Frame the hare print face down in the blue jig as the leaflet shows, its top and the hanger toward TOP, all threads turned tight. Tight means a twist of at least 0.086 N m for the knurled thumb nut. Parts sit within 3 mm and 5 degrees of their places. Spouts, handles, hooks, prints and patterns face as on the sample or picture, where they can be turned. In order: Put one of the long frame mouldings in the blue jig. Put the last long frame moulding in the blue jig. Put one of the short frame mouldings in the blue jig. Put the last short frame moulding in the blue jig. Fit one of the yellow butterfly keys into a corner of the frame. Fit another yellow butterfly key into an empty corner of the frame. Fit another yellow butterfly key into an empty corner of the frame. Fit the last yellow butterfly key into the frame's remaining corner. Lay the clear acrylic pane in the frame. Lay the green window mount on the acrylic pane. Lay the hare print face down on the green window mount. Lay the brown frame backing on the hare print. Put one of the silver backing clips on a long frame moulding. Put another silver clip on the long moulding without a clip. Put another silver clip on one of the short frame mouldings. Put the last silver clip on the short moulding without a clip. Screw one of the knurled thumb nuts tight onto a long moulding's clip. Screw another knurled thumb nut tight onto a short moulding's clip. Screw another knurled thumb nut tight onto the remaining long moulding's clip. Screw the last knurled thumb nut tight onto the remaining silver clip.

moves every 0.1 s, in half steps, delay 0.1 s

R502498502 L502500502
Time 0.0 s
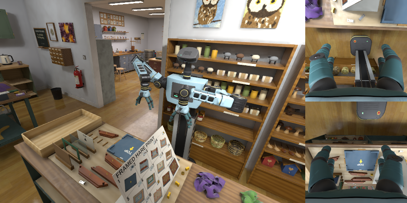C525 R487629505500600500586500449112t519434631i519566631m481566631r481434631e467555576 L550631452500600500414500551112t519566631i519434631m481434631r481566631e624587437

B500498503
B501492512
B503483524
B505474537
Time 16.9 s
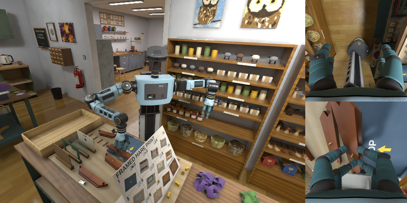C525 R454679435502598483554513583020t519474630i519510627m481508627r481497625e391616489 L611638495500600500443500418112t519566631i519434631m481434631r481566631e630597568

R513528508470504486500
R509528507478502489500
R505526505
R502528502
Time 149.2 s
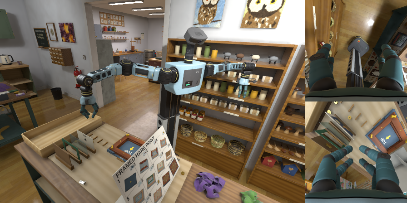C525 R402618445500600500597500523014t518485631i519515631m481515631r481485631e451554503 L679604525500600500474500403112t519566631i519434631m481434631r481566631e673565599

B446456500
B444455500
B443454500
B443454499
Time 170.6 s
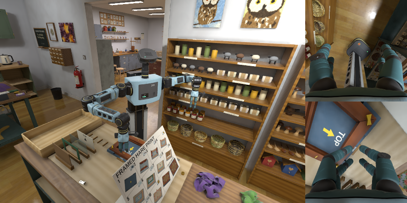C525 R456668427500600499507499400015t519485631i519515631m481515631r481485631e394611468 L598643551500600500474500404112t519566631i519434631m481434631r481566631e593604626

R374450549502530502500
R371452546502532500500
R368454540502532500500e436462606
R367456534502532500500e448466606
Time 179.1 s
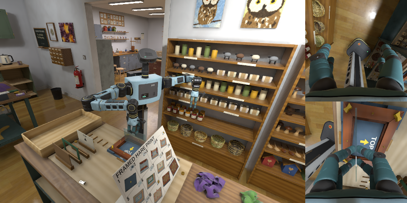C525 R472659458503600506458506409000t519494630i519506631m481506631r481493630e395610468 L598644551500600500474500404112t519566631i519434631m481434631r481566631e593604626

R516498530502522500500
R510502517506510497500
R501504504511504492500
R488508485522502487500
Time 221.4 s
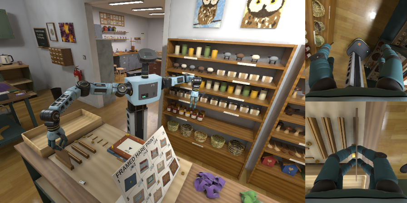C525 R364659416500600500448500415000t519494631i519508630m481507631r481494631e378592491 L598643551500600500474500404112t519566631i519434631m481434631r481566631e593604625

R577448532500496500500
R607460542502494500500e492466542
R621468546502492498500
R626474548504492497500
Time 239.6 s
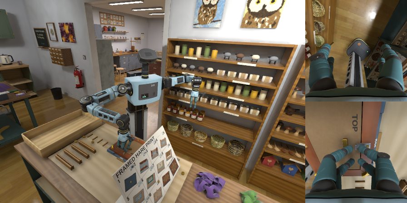C525 R456680442500600500447500415011t518485631i519512630m481512630r481489631e388615475 L598644551500600500474500404112t519566631i519434631m481434631r481566631e593605626

R498448502m500502500
R498460502i500502501r500498500
R498478502
hold
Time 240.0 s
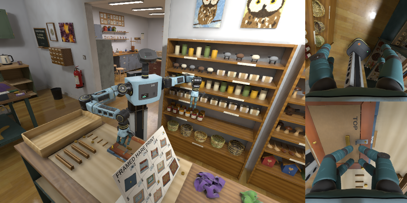C525 R456672442500600500447500415011t518486631i519513631m481513630r481487631e387612475 L598644551500600500474500404112t519566631i519434631m481434631r481566631e593605625

hold
Rm500500501
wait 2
R500496500 L498496502
R500488500e500486500 L498488502e500486500
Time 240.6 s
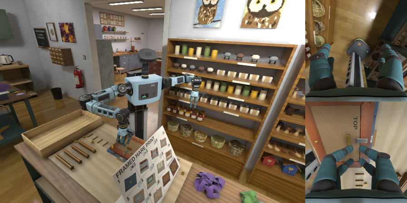C525 R456671442500600500447500415012t518486631i519514631m481514631r481486631e387612475 L598644551500600500474500404112t519566631i519434631m481434631r481566631e593605625

R498474500e500470500 L498474502e500472500
R498458502e500454500 L500458502e500456500
R498444502e500444500 L498444502e502444498
R498432502e500438500 L498432502e502438498
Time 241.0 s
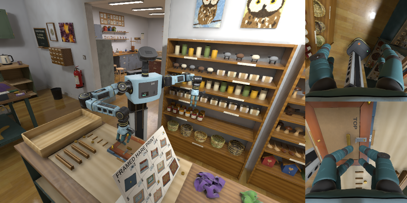C525 R456666442500600500447500415012t518486631i519514631m481514631r481486631e387608475 L598639551500600500474500404112t519566631i519434631m481434631r481566631e593601626

R498424502e500436500 L498426500e503436495
R498430502e500438500 L498430500e501438496
R500434502e500440500 L498434502e502438498
R500440502e500440500 L500438502e500440500
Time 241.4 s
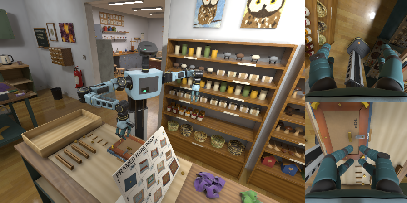C525 R456654442500600500447500415012t518486631i519514631m481514631r481486631e387598475 L598627551500600500474500404112t519566631i519434631m481434631r481566631e593591625

R498438502e500440500 L500438502e500440500
R498440502e500442500 L500440502e500440500
R498440502e500442500 L498442502e500440500
R498440502e500442500 L498440502e500440500
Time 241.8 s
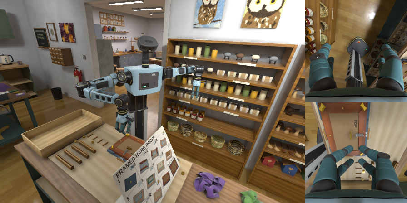C525 R456645442500600500447500415012t518486631i519514631m481514631r481486631e387588475 L598617551500600500474500404112t519566631i519434631m481434631r481566631e593581625

R498440500e500442500 L498440502e500440500
R498440500e500442500 L498440502e500440500
R498446500e500442500 L498446502e500440500
R500456502e500446500 L498456502e498444502
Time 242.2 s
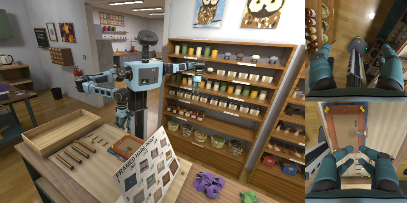C525 R456635442500600500447500415012t518486631i519514631m481514631r481486631e387578475 L598608551500600500474500404112t519566631i519434631m481434631r481566631e593571625

R500472502e498464500 L498470502e500462500
Le500480498
R498494502
hold
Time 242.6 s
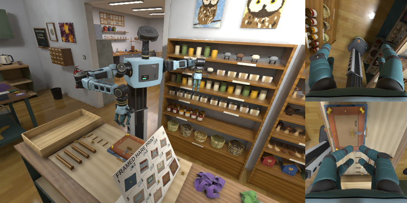C525 R456631442500600500447500415012t518486631i519514631m481514631r481486631e387571475 L598603551500600500474500404112t519566631i519434631m481434631r481566631e593564626

hold
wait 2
B500501498
B500504493
B501508487
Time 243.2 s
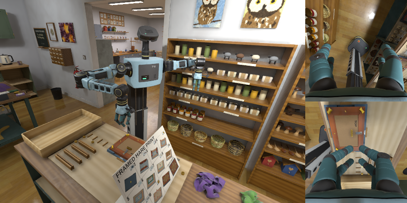C525 R456630442500600500447500415012t518486631i519514631m481514631r481486631e387571475 L598603551500600500473500404112t519566631i519434631m481434631r481566631e593564625

B501511481
B501514476
B502517470
B503521465
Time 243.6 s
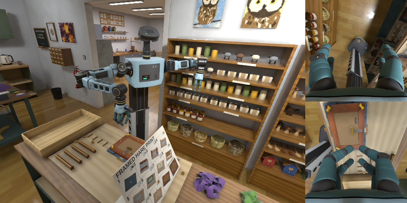C525 R453630445500600500443500418012t518486631i519514631m481514631r481486631e386571482 L601603546500600500469500405112t519566631i519434631m481434631r481566631e599564622

L500500502 B503524460
B503527455
B503529449
B504532444
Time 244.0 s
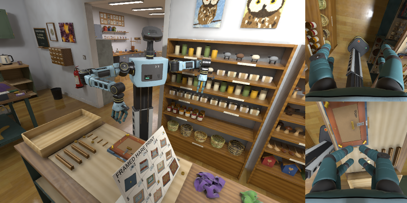C525 R449630451500600500435500424012t518486631i519514631m481514631r481486631e386571496 L605603538500600500460500408112t519566631i519434631m481434631r481566631e613564612

B504534440
B505537436
B505539432
B506542428
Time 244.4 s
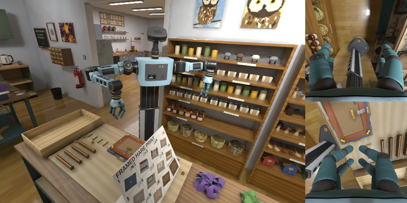C525 R442630465500600500422500437012t518486631i519514631m481514631r481486631e388571519 L612603522500600500444500417112t519566631i519434631m481434631r481566631e631564594

B507544425
B507546422
B507547419
B507548416
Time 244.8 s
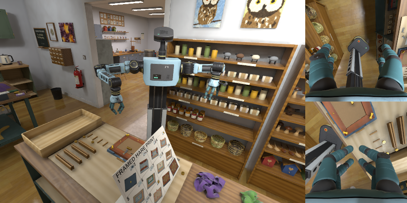C525 R438630479500600500412500452012t518486631i519514631m481514631r481486631e396571545 L615603504500600500430500429112t519566631i519434631m481434631r481566631e650564568

B508550413
B508551412
B508552410
B508552409
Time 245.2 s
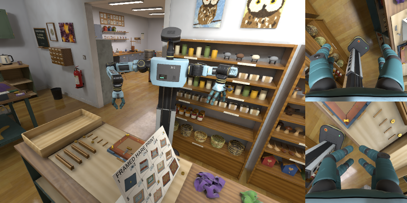C525 R437630501500600500403500478012t518486631i519514631m481514631r481486631e412571573 L614603477500600500413500451112t519566631i519434631m481434631r481566631e664564534

B509553408
B509553409
B508553408
B508553408
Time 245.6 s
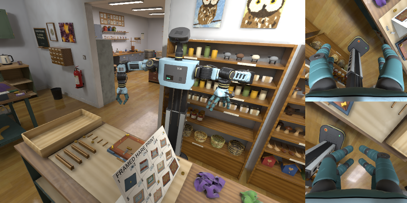C525 R442630522500600500400500504012t518486631i519514631m481514631r481486631e436571598 L607603453500600500403500475112t519566631i519434631m481434631r481566631e669564495

B508552409
B509552411
B508551412
B508550413
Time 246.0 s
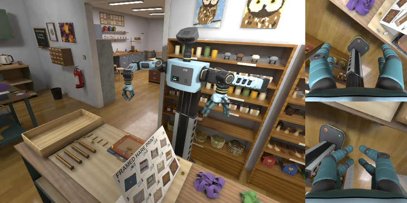C525 R450630538500600500403500526012t518486631i519514631m481514631r481486631e465571615 L595603434500600500400500497112t519566631i519434631m481434631r481566631e664564456

B507549415
B507548417
B507546420
B507544423
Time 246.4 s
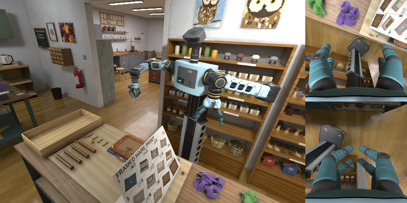C525 R464630555500600500414500551012t518486631i519514631m481514631r481486631e496571624 L576603415500600500403500525112t519566631i519434631m481434631r481566631e650564422

B506542427
B506540431
B505538435
B505536439
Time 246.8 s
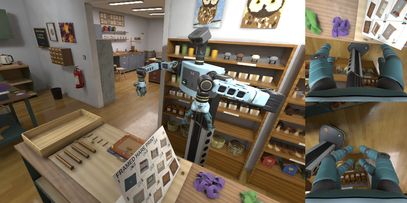C525 R478630565500600500427500568012t518486631i519514631m481514631r481486631e524571626 L557603404500600500410500544112t519566631i519434631m481434631r481566631e632564396

B504533443
B504530447
B503527452
B503525458
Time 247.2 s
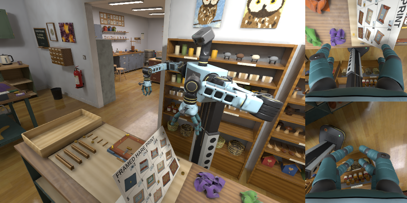C525 R490630570500600500439500579012t518486631i519514631m481514631r481486631e545571623 L542603399500600500419500559112t519566631i519434631m481434631r481566631e614564378

B502522463
B502519468
B501515474
B501512480
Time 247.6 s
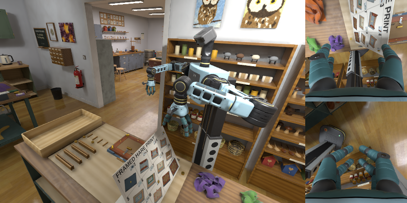C525 R499630573500600500448500586012t518486631i519514631m481514631r481486631e560571619 L531603397500600500426500567112t519566631i519434631m481434631r481566631e600564368

B501508485
B501505491
hold
hold
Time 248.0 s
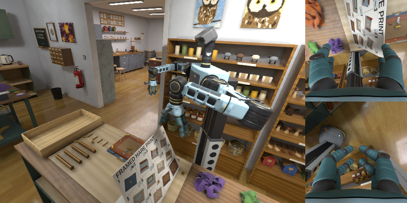C525 R502630574500600500452500588012t518486631i519514631m481514631r481486631e565571617 L527603396500600500429500571112t519566631i519434631m481434631r481566631e595564365

hold
hold
hold
hold
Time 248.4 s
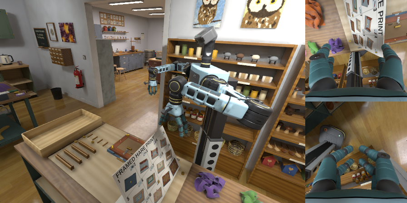C525 R502630574500600500452500588012t518486631i519514631m481514631r481486631e565571617 L527603397500600500429500571112t519566631i519434631m481434631r481566631e595564364

R504482501 L498500484500504500500t500493500i500507500m500507500r500493500
R506464503500502500500 L493502467500510500500t500488500i500512500m500512500r500488500
R513434506 L484512442500520500500t500488500i500512500m500512500r500488500
R519412507500504500500 L473528421500526500500t500489500i500511500m500511500r500489500
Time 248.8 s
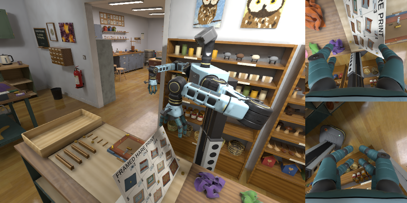C525 R503627574500600500453500588012t518486631i519514631m481514631r481486631e566570617 L526603394500600500431500573099t519557631i519442631m481442631r481558631e595564364

R526396511500504500500 L463548408500534500500t500489500i500511500m500511500r500489500
R532392514500506500500 L457566403498536502500t500489500i500511500m500511500r500489500
R545402522 L455582403498540502500t500489500i500511500m500511500r500489500
R556422529500504498500 L457592407498540502500t500489500i500511500m500511500r500489500
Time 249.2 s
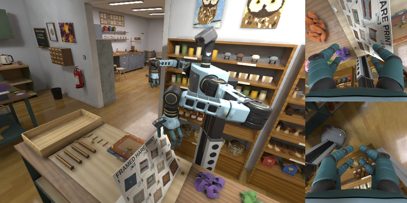C525 R506611576499600500455499589012t518486631i519514631m481514631r481486631e569564618 L519611379501600501446499584073t519544631i519454631m481454631r481546631e594564364

R559456530500504498500 L464598412498542502500t500489500i500511500m500511500r500489500
R550486528 L468602415498542502500t500488500i500511500m500511500r500489500
R533502518 L475606419496540503500t500488500i500512500m500512500r500488500
L477610420498540502500t500487500i500512500m500512500r500488500
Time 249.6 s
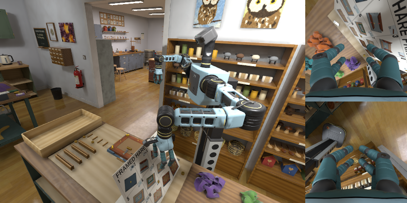C525 R515604580499600500457500590012t518486631i519514631m481514631r481486631e580553618 L513627365501600501467499594047t519530631i519467632m481467632r481533632e590564364

L486614423498540502500t500487500i500513500m500513500r500487500
L492616424498542502500t500494499i500513499m500513499r500487499
L502616427498542502500t500495499i500506499m500506499r500494499
L513616430496542503500t500499500i500503500m500503500r500497500
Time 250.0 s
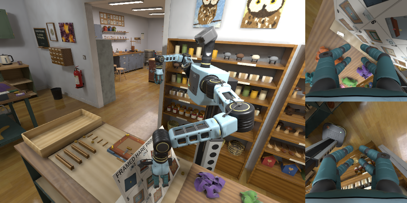C525 R516604581500600500457500590012t518486631i519514631m481514631r481486631e583551618 L510646352501600501489499599020t519517631i519481631m481481631r481519631e582567364

L523616432498540502500t500495499i500505498m500505498r500495498
L530616435498540502500t500499500i500503500m500503500r500497500
L536608441498538502500t500496499i500507498m500507498r500493498e459530512
L538598450496534503500t500501501i500499501m500499501r500501501
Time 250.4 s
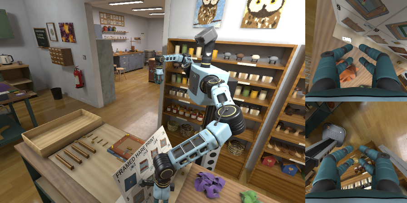C525 R516604581500600500457500590012t518486631i519514631m481514631r481486631e583551618 L513665341501600501512498599013t519514630i519485630m481485630r481515630e575571365

L533576461496528503500i500499501m500499501r500501501
L527554472498520502500
L518530483t500501500
hold
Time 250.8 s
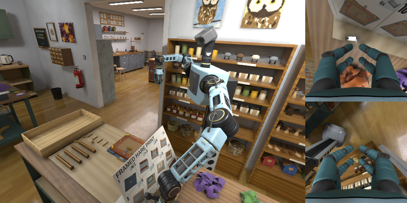C525 R516604581500600500457500590012t518486631i519514631m481514631r481486631e583551618 L518678335500600501527499596013t519514631i519485631m481485631r481515631e570576367

L504502499498502500500
hold
hold
hold
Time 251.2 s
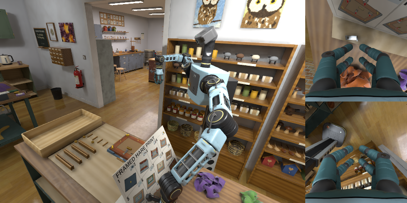C525 R516604581500600500457500590012t518486631i519514631m481514631r481486631e583551618 L518679334500600500529500596014t519515631i519485631m481485631r481515631e569577368

L500512502
L497524505500498500500
L495542507
L493552509
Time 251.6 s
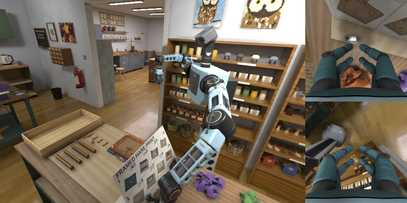C525 R516604581500600500457500590012t518486631i519514631m481514631r481486631e583551618 L518681335500600500528500596014t519515631i519485631m481485631r481515631e568578368

L495550507
L499540504
L500524502
hold
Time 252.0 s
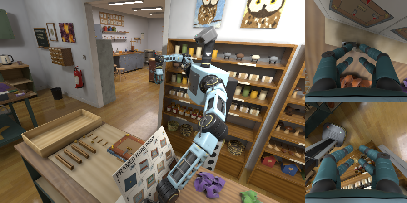C525 R516604581500600500457500590012t518486631i519514631m481514631r481486631e583551618 L517688335500600500528500596014t519515631i519485631m481485631r481515631e564584371

hold
hold
hold
Lt500495500i500505500m500505500r500495500
hold
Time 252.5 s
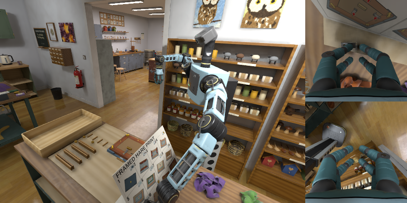C525 R516604581500600500457500590012t518486631i519514631m481514631r481486631e583551618 L517690335500600500528500596013t519515631i519485631m481485631r481515631e563586372

Lt500495500i500505500m500505500r500495500
Lt500495500i500505500m500505500r500495500
Lt500495500i500505500m500505500r500495500
Lt500500499i500505500m500505500r500495500
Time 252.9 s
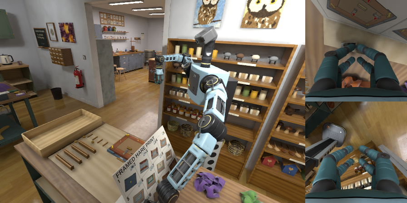C525 R516604581500600500457500590012t518486631i519514631m481514631r481486631e583551618 L517690335500600500528500596002t519509632i519491631m481491631r481509631e563586372

Lt500497498i500503498m500503498r500497498
Lt500494497i500508496m500507496r500493496
Lt500490496i500511494m500511494r500489494
Li500512494m500511494r500489494
L502496502
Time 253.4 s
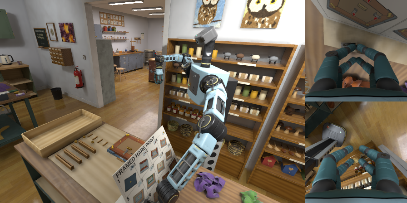C525 R516604581500600500457500590012t518486631i519514631m481514631r481486631e583551618 L517690335500600500528500596000t519508631i519492631m481494630r481506630e563586372

L502482502500498500500
L501462504500496500500
L496434515500484500500
L490412532500472500500
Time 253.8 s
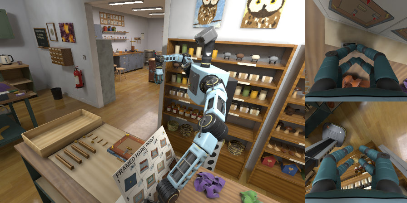C525 R516604581500600500457500590012t518486631i519514631m481514631r481486631e583551618 L517688335500600500527500596000t519508631i519492631m481494630r481506630e564584371

L486392546500458500500
L481380555500450500500
L480374559500444500500
L476374564500444500500
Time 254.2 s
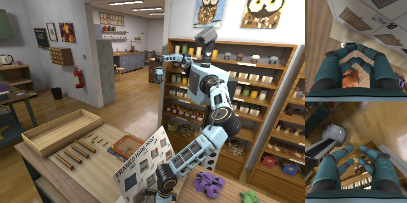C525 R516604581500600500457500590012t518486631i519514631m481514631r481486631e583551618 L515672341500600500508500600000t519508631i519492631m481494630r481506630e573573366

L475376566502442500500
L473378570502444500500
L474380574502444500500
L472382578502444500500
